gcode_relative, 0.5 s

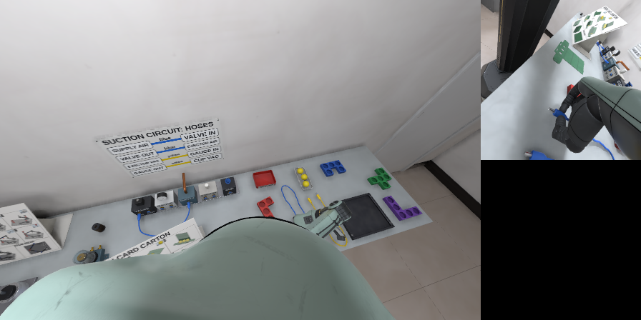R 425 -191 44, 14 -6 -99, -45 89 -12, 0, tips 23 42 127, 24 68 131, 8 53 77, -14 51 68. Base. Head 20 55. Camera 98 25 993, 54 20 -82, 35 -94 0

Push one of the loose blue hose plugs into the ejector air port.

G91 G1 X-6.8 Y12.7 Z50.5 A-5.5 B-12.2 C-1.2 S0.0
